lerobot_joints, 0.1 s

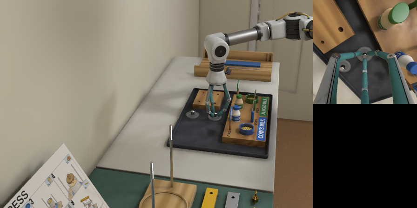R joints 85 52 -91 84 -95 82 88, 579 -270 29, 0 0 -100, -57 82 0, 19, tips 0 -16 200, 13 7 200, -14 8 199. Torso joints 324. Base. Camera 229 1260 836, 34 -83 -44, -93 -36 -3
{"j1.pos": 84.8, "j2.pos": 51.8, "j3.pos": -90.6, "j4.pos": 84.3, "j5.pos": -95.0, "j6.pos": 82.2, "j7.pos": 87.9, "grip.pos": 11, "thumb_x.pos": 0.0, "thumb_y.pos": -16.2, "thumb_z.pos": 199.7, "index_x.pos": 12.9, "index_y.pos": 7.5, "index_z.pos": 199.7, "middle_x.pos": -13.8, "middle_y.pos": 7.8, "middle_z.pos": 199.4, "t1.pos": 324.2, "forward.pos": 0.0, "left.pos": 0.0, "turn_left.pos": 0.0}

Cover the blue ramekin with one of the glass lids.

{"j1.pos": 84.8, "j2.pos": 51.8, "j3.pos": -90.6, "j4.pos": 84.3, "j5.pos": -95.0, "j6.pos": 82.2, "j7.pos": 87.9, "grip.pos": 6, "thumb_x.pos": 0.0, "thumb_y.pos": -10.8, "thumb_z.pos": 199.7, "index_x.pos": 8.4, "index_y.pos": 4.9, "index_z.pos": 199.6, "middle_x.pos": -9.6, "middle_y.pos": 5.8, "middle_z.pos": 199.3, "t1.pos": 324.2, "forward.pos": 0.0, "left.pos": -0.1, "turn_left.pos": 0.0}
